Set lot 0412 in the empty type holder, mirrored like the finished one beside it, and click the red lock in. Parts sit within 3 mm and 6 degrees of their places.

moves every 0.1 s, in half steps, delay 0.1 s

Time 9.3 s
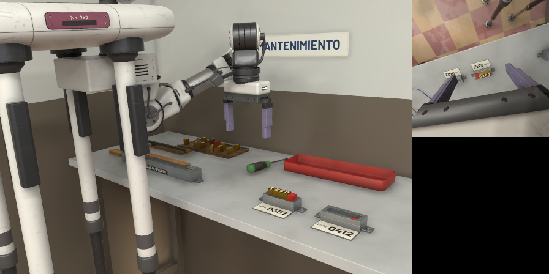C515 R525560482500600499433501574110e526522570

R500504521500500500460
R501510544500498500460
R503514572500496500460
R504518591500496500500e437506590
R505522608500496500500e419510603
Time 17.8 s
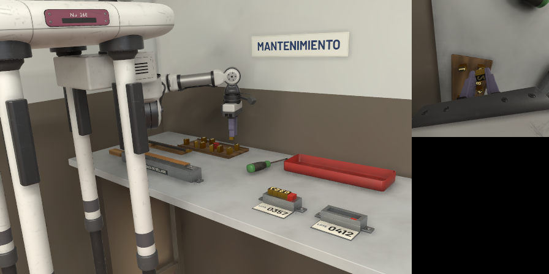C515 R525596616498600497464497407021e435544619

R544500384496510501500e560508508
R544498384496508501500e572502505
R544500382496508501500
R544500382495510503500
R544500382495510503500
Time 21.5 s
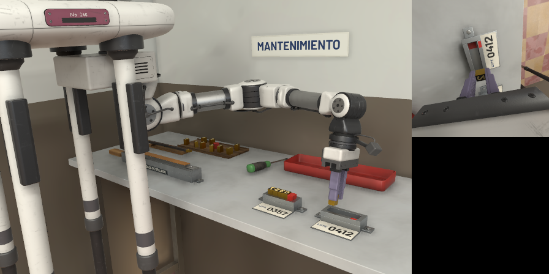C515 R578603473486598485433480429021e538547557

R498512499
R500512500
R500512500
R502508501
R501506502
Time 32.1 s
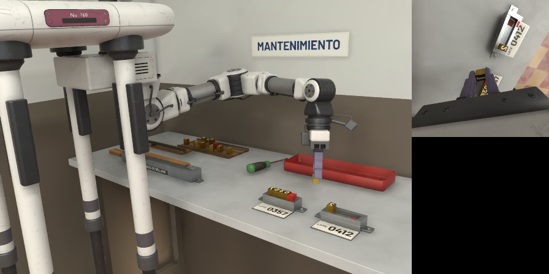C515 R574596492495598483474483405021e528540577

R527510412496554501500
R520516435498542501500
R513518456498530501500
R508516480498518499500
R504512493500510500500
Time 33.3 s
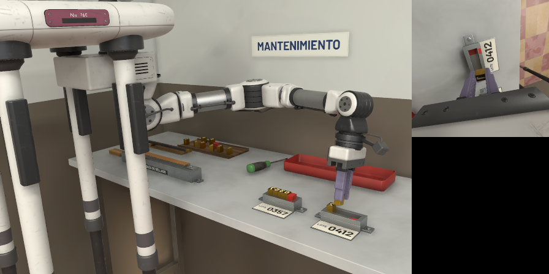C515 R581601470485598485432479430021e539546553

R499510502
R500512500
R500512500
R502512501501500498500
R502512501
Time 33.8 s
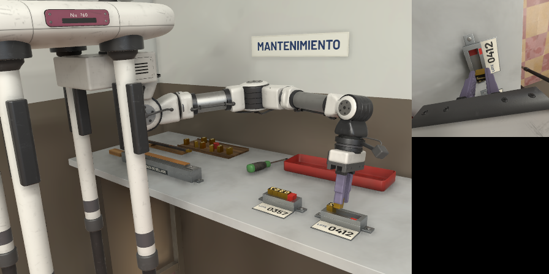C515 R581604470485598485432479430021e539547553

R500512500
R499510502
R501506502
R503504503501500498500
R503502503504500495500
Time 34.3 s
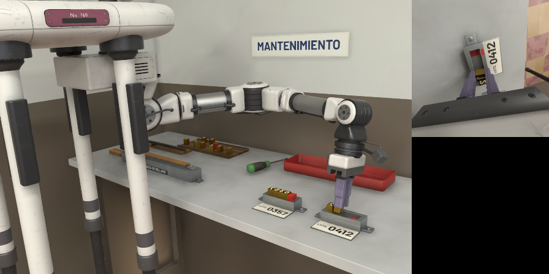C515 R581606470486598485432480430021e539549554

R501502502509500490500
R500504500515500486500
R500506500517500484500
R500506500515500486500
R499508498512500489500
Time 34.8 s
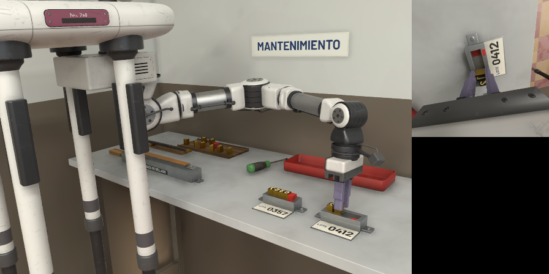C515 R581607470495600494431492428021e539545552

R498508499
R495506503502500499500
R492504506
R494504505
R498504501
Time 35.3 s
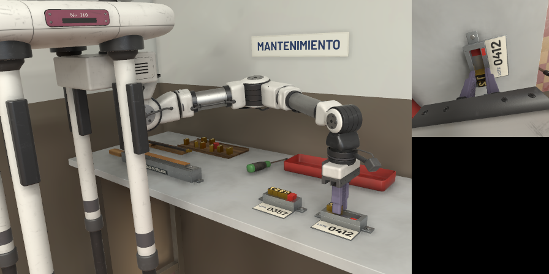C515 R580609471500600500431500428021e539544551

hold
hold
R500500500500500500500
hold
hold
hold
R500500500500500500510
R500500500500500500506
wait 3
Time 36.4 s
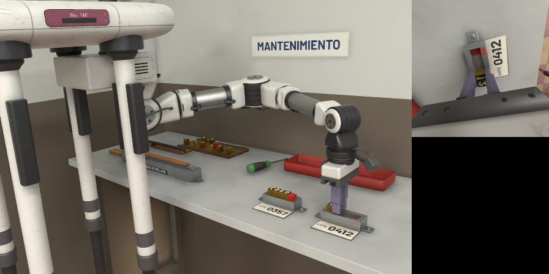C515 R580609471501600499431500428027e539544551

hold
R500498500
R498484499
R495464503502498501500
R487448523502482501500
R477440549500460500500
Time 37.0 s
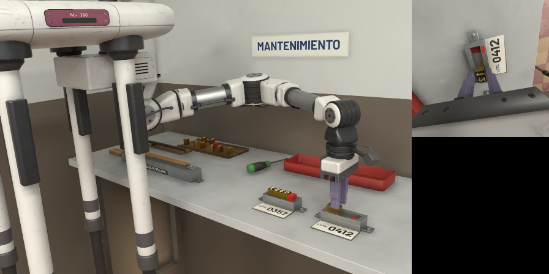C515 R579604471500600500432500427027e539542552

R463454581500442500500
R452472603500432500500
R446490615500430500500
R444496617500430500500
R444500617499428502500
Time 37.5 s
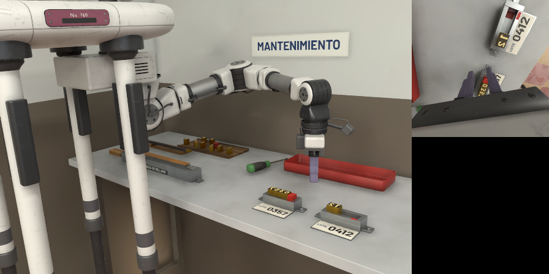C515 R568596495501600500481500402027e529533573

R444500617499428502500
R444500617500428500500
R444500617500430500500e401488585
R444500615499430502500
R446500615501428502500
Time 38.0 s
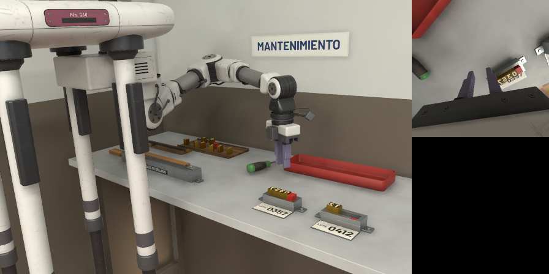C515 R553596526501600499544499410027e506528599

R446500615502428501500
R444500615500430500500
R444500617499430502500
R444502617501430502500e374494531
R444502615502430501500
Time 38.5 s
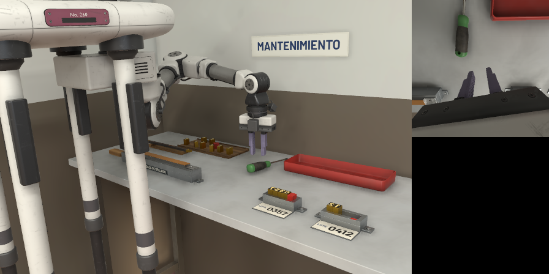C515 R539596556500600499589499455027e474525614

R444500615500430500500
R446498615500430500500
R446500615502430501500
R446502615501430502500
R444502615499428502500e413498484
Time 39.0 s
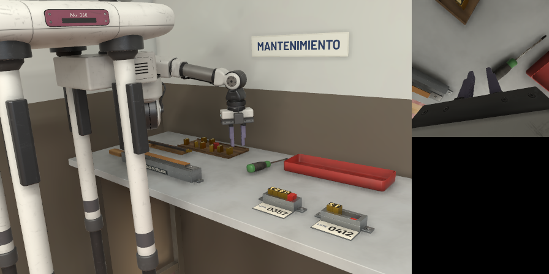C515 R524596587501600500598499518027e442523615

R444500615500428500500e418500481
R444500615502430501500e431496479
R444504615502430501500e445500481
R447508613502432501500
R452516603500438500500
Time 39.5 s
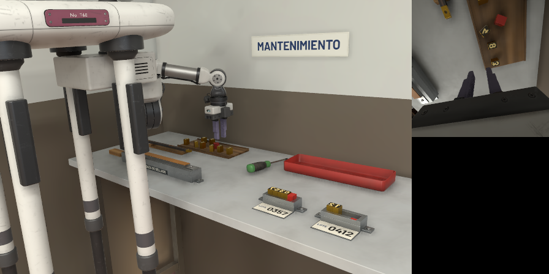C515 R510597617501600500567500574027e422523611

R460522584500446500500
R472530556501458502500
R483532535501470502500
R493526517502482501500
R498516506500492500500
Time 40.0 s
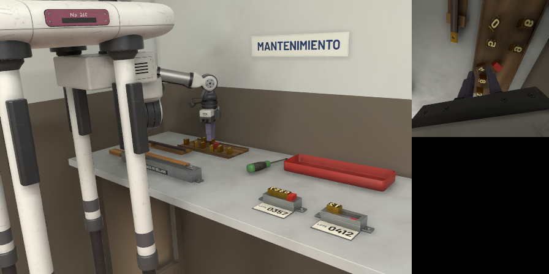C515 R502603634500600500533500594027e417525609

R502506501500496500500
hold
hold
hold
R499502498
R499508498500502500500
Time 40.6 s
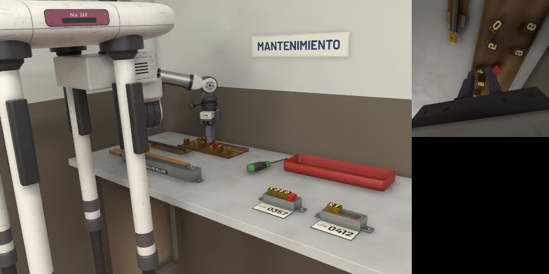C515 R502605634500600500530500595027e417526610

R498512499
R500512500500502500500
R501510498
R501512498
R500512500
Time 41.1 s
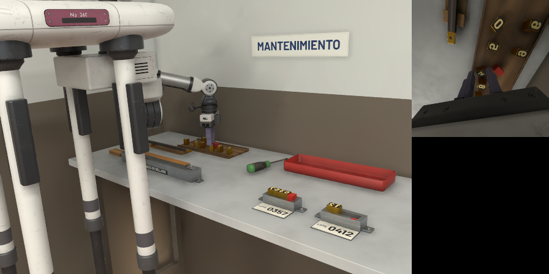C515 R502607634500600500531500595027e417527610

R500512500
R500512500
R500512500
R500512500
R500508500
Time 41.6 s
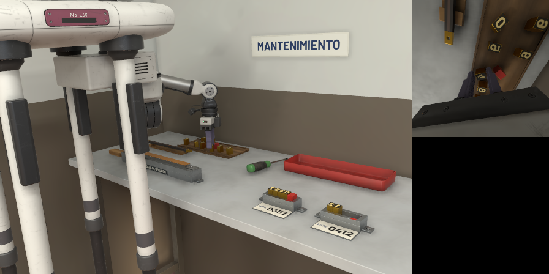C515 R502611634500600500531500595027e418528611

hold
hold
R500500500501500498473
hold
hold
hold
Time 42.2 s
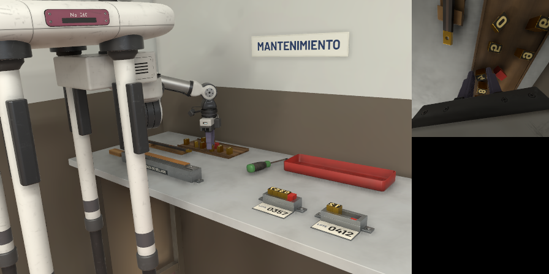C515 R502612634501600500531500595027e417529611

hold
hold
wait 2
R500478500
R501456496500504500500
R511438478502522501500
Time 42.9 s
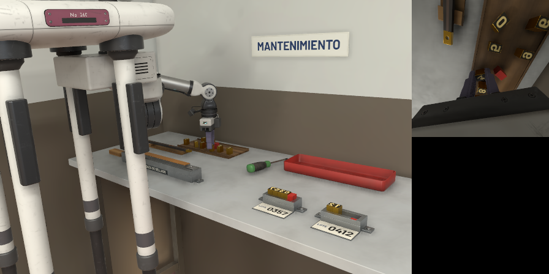C515 R502610634501600500531500595021e417528610

R525434453502542501500
R540448422502558499500
R552468399503566497500e525490506
R558486386503570497500e535504515
R560496384501570496500
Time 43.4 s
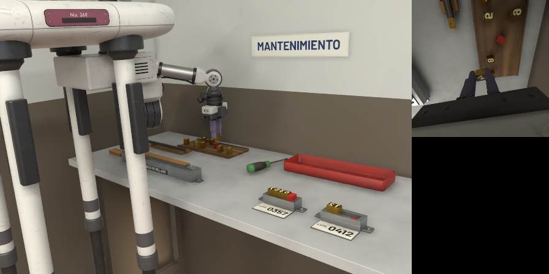C515 R509597619502600502565497576021e420521609

R560500384501570496500
R561500383501572496500
R559500382501572496500
R561500383499570496500
R561500383499570496500
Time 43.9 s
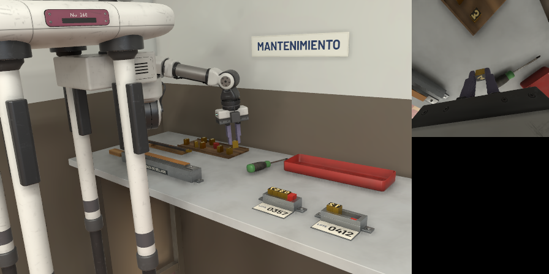C515 R525596588506600502598494520021e437522614

R559500382499570496500
R559500382497570495500e615520501
R559500382497570497500e619522494
R559498382497570497500e624522483
R557498379497570497500
